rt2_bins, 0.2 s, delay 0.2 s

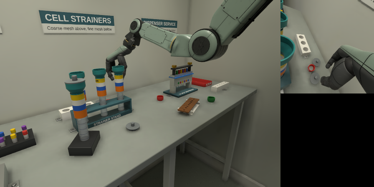R 615 403 139, -1 -1 -100, 45 89 -1, 18, tips 19 31 148, 20 83 150, 8 53 89, -13 49 80. Base. Camera -181 452 320, 92 -20 -33, -22 -98 -3

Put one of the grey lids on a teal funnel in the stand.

0 130 130 108 129 127 124 217 128 128 128 128 128 128 128 128 128 128 128 128 128 128 128
